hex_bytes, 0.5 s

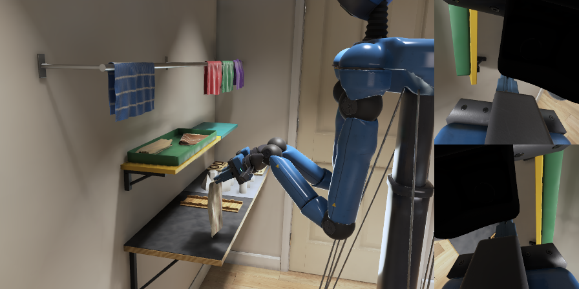R 41 437 1468, -85 49 16, -48 -87 13, 3. L 12 438 1367, -81 50 30, 48 87 -13, 3. Base. Camera 1468, 0 22 98, 100 -2 0

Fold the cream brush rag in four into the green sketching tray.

6A6A8F73F7B38007F9FFF96C5747728517FD80DFFF800800800
